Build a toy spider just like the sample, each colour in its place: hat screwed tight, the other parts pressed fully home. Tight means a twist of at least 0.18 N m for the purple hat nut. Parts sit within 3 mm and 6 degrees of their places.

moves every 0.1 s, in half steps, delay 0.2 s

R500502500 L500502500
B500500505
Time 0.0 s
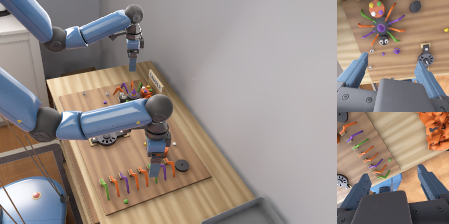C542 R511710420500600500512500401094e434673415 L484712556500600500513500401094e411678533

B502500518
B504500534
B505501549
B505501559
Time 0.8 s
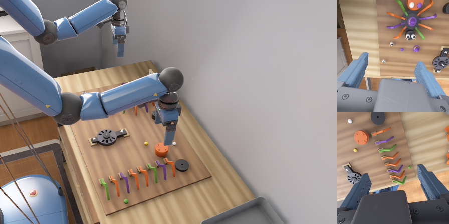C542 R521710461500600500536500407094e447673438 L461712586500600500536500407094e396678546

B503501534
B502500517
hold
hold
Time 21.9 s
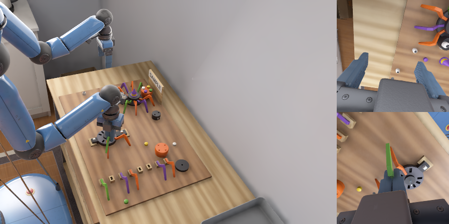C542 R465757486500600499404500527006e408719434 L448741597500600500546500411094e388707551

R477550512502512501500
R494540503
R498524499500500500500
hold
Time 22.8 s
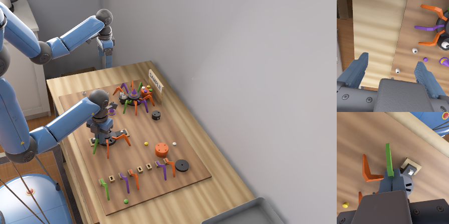C542 R459768489500600500407500536006e405720431 L448741597500600500546500411094e388707551

R500518500
R500520500
R500516500
R500510500
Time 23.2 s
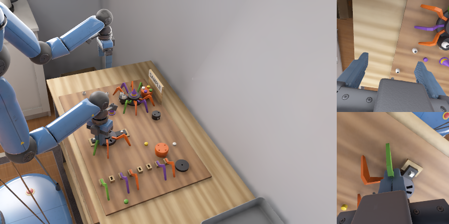C542 R459771489500600500407500536006e405720431 L449741597500600500546500411094e388707551

hold
hold
R500508500500500500514
R500508500500500500507
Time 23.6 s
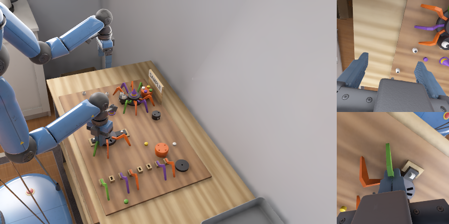C542 R459771489500600500407500536006e405720431 L448741597500600500546500411094e388707551

hold
hold
hold
R498498499
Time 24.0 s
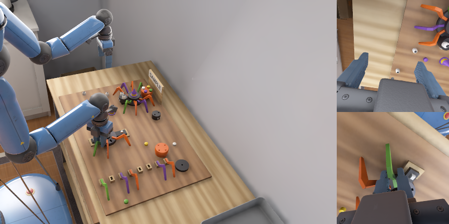C542 R459772489500600500407500536013e405720431 L449741597500600500546500411094e388707551

R498488499
R500476500
R502462501
R503452499500498500500
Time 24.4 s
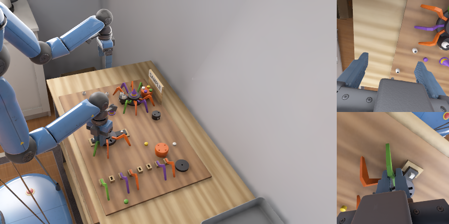C542 R459770489500600500407500536013e405720431 L448741597500600500546500411094e388707551

R509456496500496500500
R524470491500492500500
R553486480499480502500
R581498471499470502500
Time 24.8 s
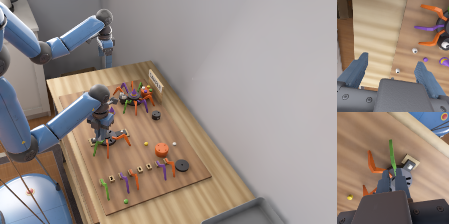C542 R461760488500600500405500533013e406720433 L448741597500600500546500411094e388707551

R602504464500462500500
R614506457500458500510
R615506456500456500500
R617506457501456498500
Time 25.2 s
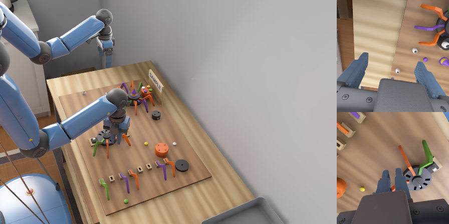C542 R479759482499600500400499510013e414718436 L448741597500600500546500411094e388707551

R617506457499456497500
R615506456499458497500
R605510461499462497500
R590516468499466497500
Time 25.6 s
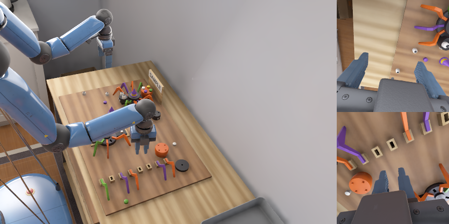C542 R509761470499600500404499472023e436712441 L448741597500600500546500411094e388707551

R559518478501476498500
R530518487500488500500
R511512497
R504504500499500497500
